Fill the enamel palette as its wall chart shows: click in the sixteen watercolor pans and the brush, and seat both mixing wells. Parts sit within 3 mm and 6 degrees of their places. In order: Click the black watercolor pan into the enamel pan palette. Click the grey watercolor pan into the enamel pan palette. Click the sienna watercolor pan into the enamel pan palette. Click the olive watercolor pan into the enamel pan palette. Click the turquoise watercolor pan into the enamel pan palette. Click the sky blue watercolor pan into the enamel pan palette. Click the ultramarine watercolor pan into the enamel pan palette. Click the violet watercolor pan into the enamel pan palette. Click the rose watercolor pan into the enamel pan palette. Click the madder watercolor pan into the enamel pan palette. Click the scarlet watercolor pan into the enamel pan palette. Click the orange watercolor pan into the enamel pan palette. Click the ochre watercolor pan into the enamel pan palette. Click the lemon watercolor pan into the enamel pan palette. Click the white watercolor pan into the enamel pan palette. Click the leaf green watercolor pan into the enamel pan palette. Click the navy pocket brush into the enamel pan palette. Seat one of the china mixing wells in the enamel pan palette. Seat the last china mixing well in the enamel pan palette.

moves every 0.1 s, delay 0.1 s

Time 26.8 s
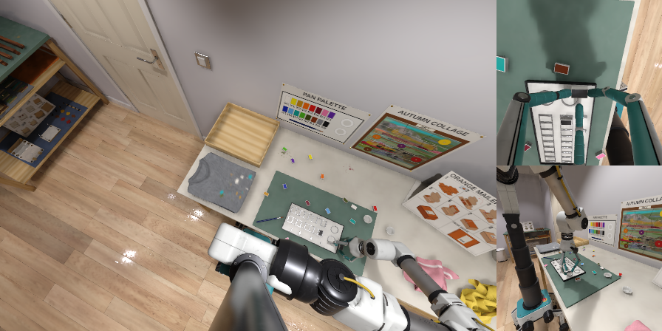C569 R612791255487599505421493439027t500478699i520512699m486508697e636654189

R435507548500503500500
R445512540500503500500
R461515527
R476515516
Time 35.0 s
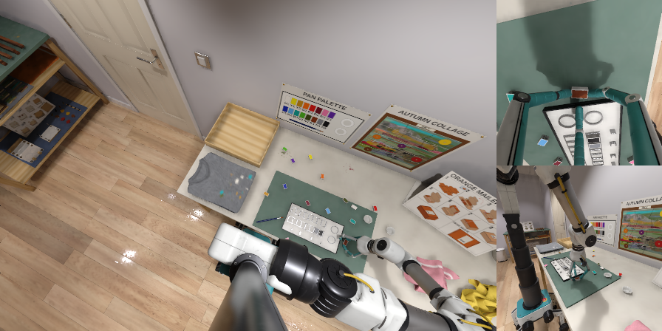C569 R627801258480597514410488457030t500479699i519513699m482510699e639658195

R499491499i495492498
R493483502500499500500
R484474506500498500500
R469473511500496500500t500503500i497494499
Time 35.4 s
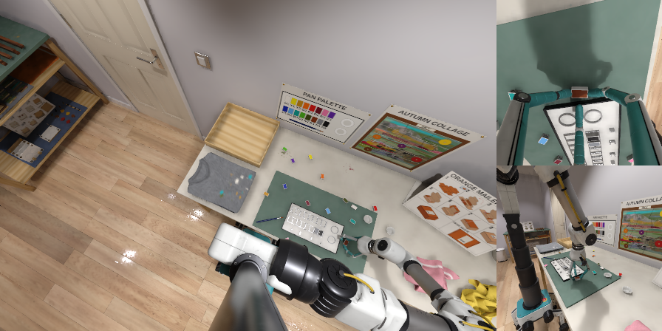C569 R626799258480597514410488457028t500478699i519512699m485508699e638657193

R454477517500495500500
R443485522500494500500t500504499
R436491525499493500500
R433497527499492500500e510518533
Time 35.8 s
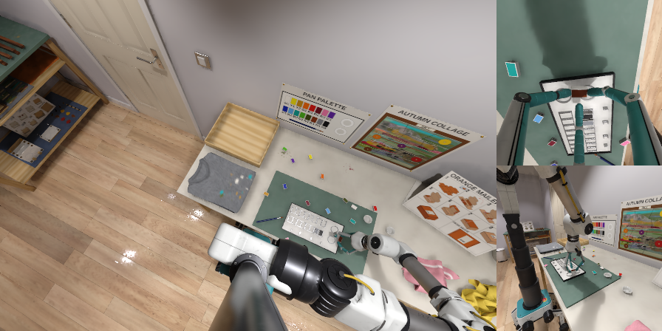C569 R611791264480597513413488452028t500478699i520511699m486508698e639657195

R433500527500492500500e510519541
R439504524500493500500
R449510519500494500500
R462513513
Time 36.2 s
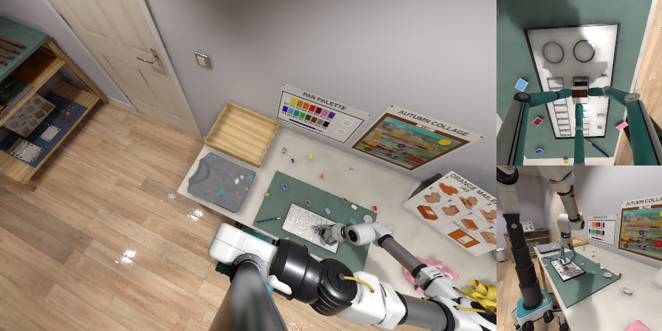C569 R592792272479597511417488445028t500478699i521511700m486508698e641663206

R477514507
R488511503500499501500
hold
Rt500503499i495495498
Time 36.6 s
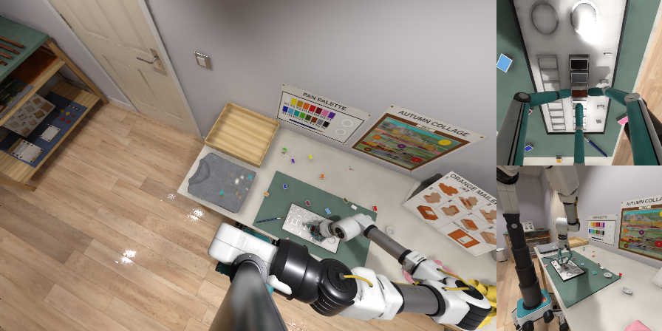C569 R583797275478597510419488442028t500478699i521511700m486508698e642669215

hold
hold
R498499499500500499500
hold
